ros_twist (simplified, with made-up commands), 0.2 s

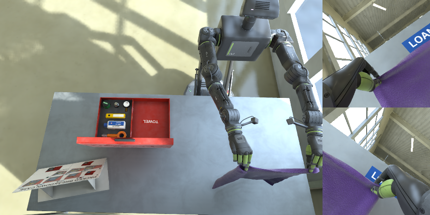R 844 -140 1340, 82 12 -55, 55 7 83, 0, tips 16 37 125, 17 51 125, 7 45 63, -10 43 56, -22 42 51. L 844 129 1341, 82 -13 -56, -55 8 -83, 0, tips 15 -37 125, 17 -52 126, 7 -45 63, -10 -43 56, -22 -42 51. Base. Camera 989 -497 2278, -40 1 -92, -2 100 2

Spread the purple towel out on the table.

right_twist: {linear: {x: 0.000, y: 0.000, z: 0.000}, angular: {x: 0.00, y: 0.00, z: 0.00}}
right_gripper: {position: 0.000}
right_thumb: {thumb_x: 0.000, thumb_y: 0.000, thumb_z: 0.000}
right_index: {index_x: 0.000, index_y: 0.000, index_z: 0.000}
right_middle: {middle_x: 0.000, middle_y: 0.000, middle_z: 0.000}
right_ring: {ring_x: 0.000, ring_y: 0.000, ring_z: 0.000}
right_little: {little_x: 0.000, little_y: 0.000, little_z: 0.000}
left_twist: {linear: {x: 0.000, y: 0.000, z: 0.000}, angular: {x: 0.00, y: 0.00, z: 0.00}}
left_gripper: {position: 0.000}
left_thumb: {thumb_x: 0.000, thumb_y: 0.000, thumb_z: 0.000}
left_index: {index_x: 0.000, index_y: 0.000, index_z: 0.000}
left_middle: {middle_x: 0.000, middle_y: 0.000, middle_z: 0.000}
left_ring: {ring_x: 0.000, ring_y: 0.000, ring_z: 0.000}
left_little: {little_x: 0.000, little_y: 0.000, little_z: 0.000}
cmd_vel: {linear: {x: 0.000, y: 0.000}, angular: {z: 0.00}}
